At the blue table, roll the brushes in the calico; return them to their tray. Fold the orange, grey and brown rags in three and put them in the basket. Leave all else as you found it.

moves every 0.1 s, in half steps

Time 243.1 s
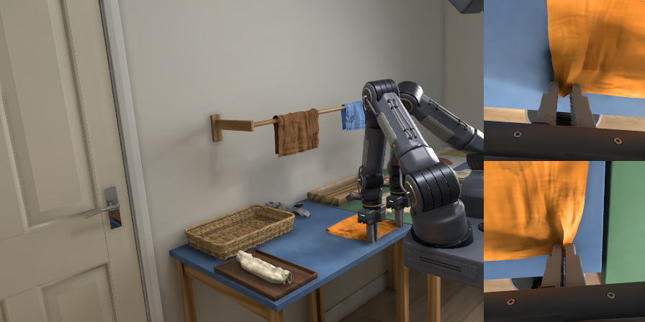C512 R639658637500600500576500564002e633531600 L603658606500600501577499564014e605525581

hold
L498504496497500500497
hold
R504504501501502499508 L497504494499498501497
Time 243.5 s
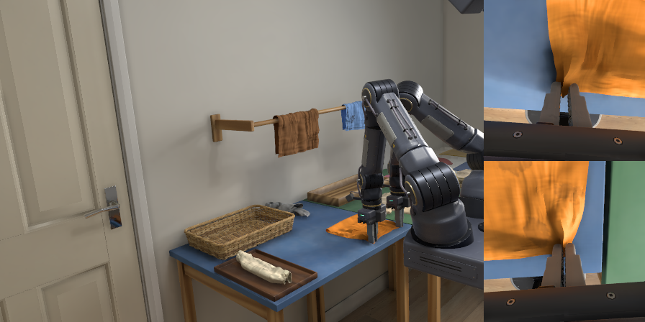C512 R639658637499600499576501564002e633531600 L604658607501600500577499563009e605526581

hold
R504504501
L497504492
R503504500 L498504493
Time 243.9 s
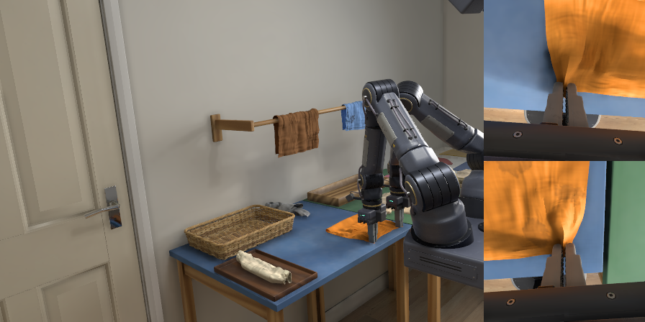C512 R639658637499600500577501564003e633531600 L604658607500600501577499564003e605526581

hold
R503504500 L498504496
R503504500
R501504499 L501504496e494504503
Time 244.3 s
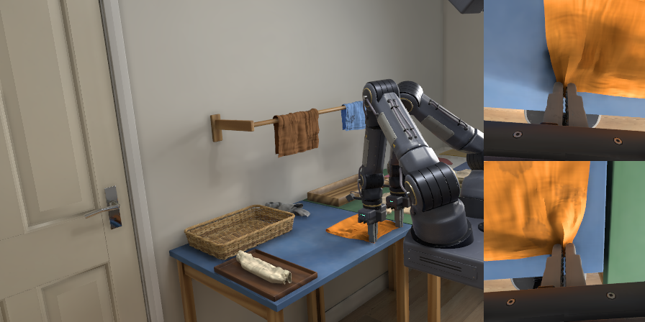C512 R638658637499600500577501564003e633531599 L604658607500600501577499564003e606526582

hold
R500504497 L500504497
L501504499
R500504497
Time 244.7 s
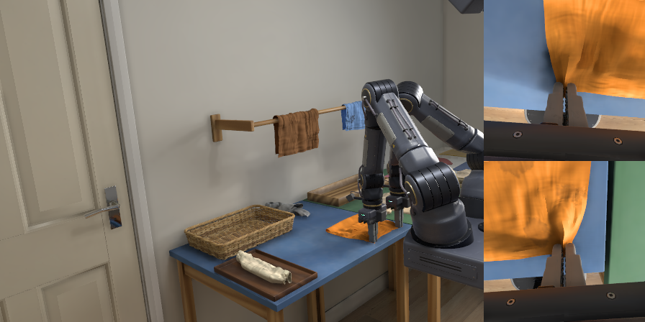C512 R638658636500600500577500564003e632531599 L604658607500600500577500564003e605526582

R499504499 L504504498
R497504497 Le492506503
L503504500
hold
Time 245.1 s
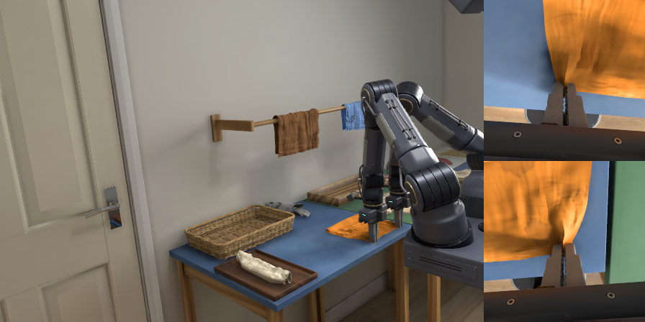C512 R638658636500600500577500564003e632532598 L604658607500600500577500564003e604526581

R500504497
hold
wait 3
R497490500499500499506 L499492504499502499497
R494478506497500497500 L495480509497502497500
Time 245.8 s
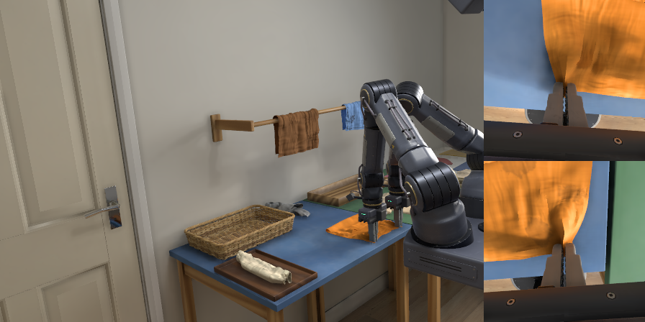C512 R637657637500600500577500564003e632532597 L604657608500600499577500564003e604526581

R490468510496500496500e495500473 L490468513496500496500
R492464511493500496500e495502476 L489464514494498494506
R489460514489500492500e494506483 L488460519489500492500
R486460517486500489500e491510495 L486460520486500489500
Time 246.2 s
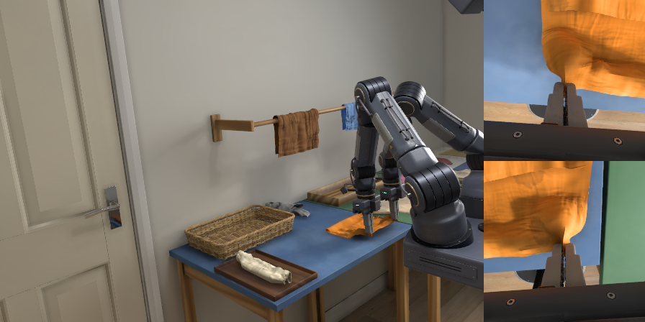C512 R635650639505600493577500564002e632532592 L602650612505600493577500564003e598524577

R483462520486500486500 L485460522484500488500
R482464524483500486500 L482462522483500486500
R481466526481500485500 L481466523481500485500
R481466529481500485500 L479468527483500483500
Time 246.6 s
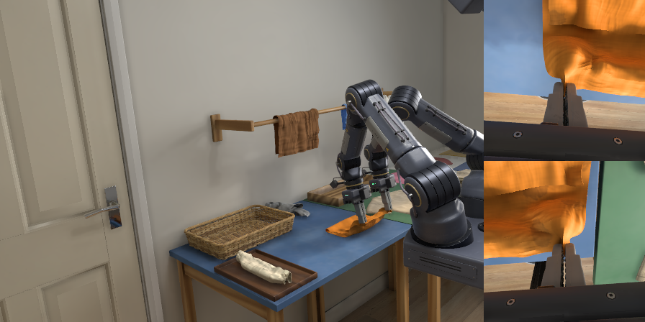C512 R631642645516597481577500564002e629535595 L597642617516597481577500564003e591525576

R478472529483500486500 L478472529484500485500
R477478530483500486500 L477476530483500486500
R477492530481500485500 L477492530481500485500
R477506530481500485500e480556556 L478506529481500485500
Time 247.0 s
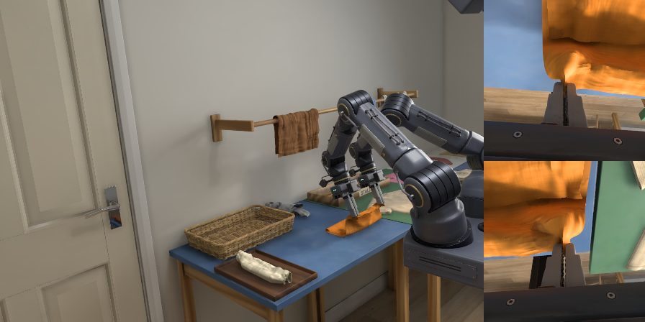C512 R626639651526591469577500564002e627541604 L592639623526591469577500564003e586533581

R478518529483500486500e480564558 L478518529483500486500
R479526527484500488500e486566558 L478526529483500486500
R482532524486500489500e491564555 L481532523486500489500
R483532520489500492500e494558547 L483534520490500493500
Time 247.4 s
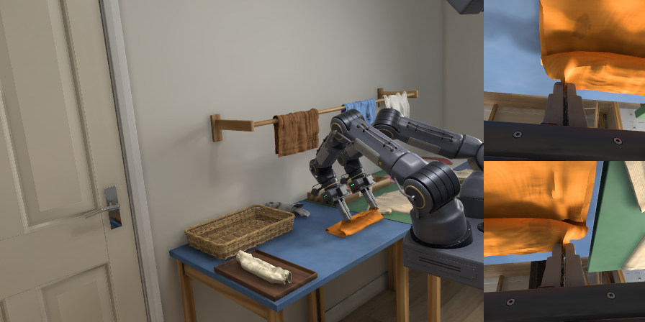C512 R621644657535584459577499564002e623554616 L588644629534584459577500564003e582548589

R486532517491500495500 L488532519493500493500
R488534516494500497500 L488534516494500494500
R489532514496500496500 L490532513496500496500
R493524510497500497500 L493524510497500497500
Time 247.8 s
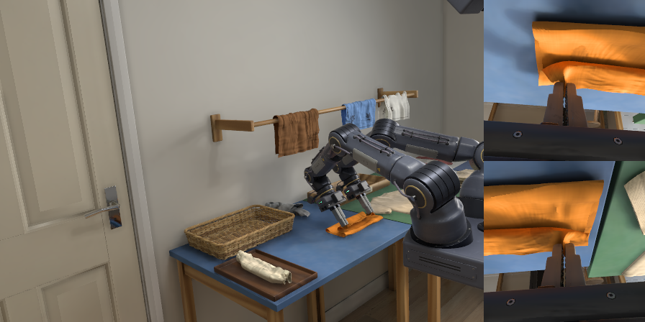C512 R618651661538581455577500564002e623564623 L585651632537581455577500564003e581560594

R497514503 L496512504
hold
hold
hold
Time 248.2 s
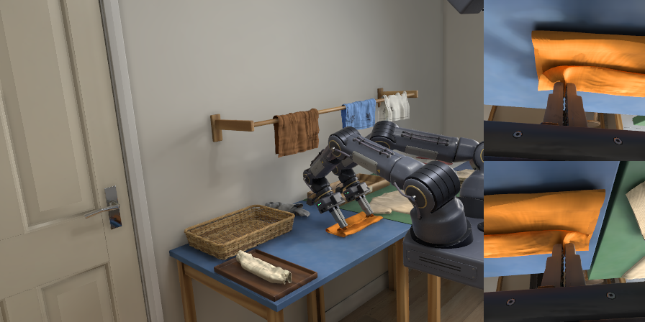C512 R618652661538581455577500564002e623566624 L585652633538581455577500564003e580563595

R499502501 L500502500
R497506503 L499506501
R497508503 L497508503
R499506501 L499508501
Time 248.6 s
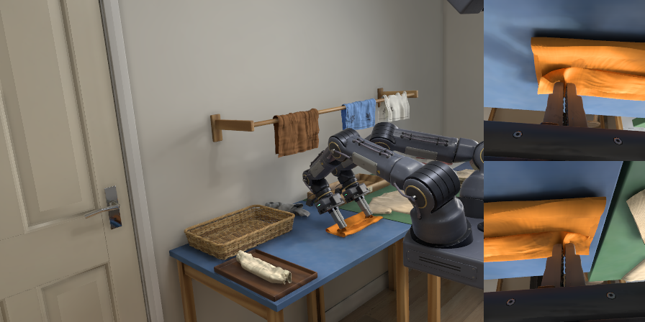C512 R617654662538581455577500564002e623567625 L584654634538581455577500564003e580565595

hold
hold
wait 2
R503498500500500500526 L501498499500500500525
hold
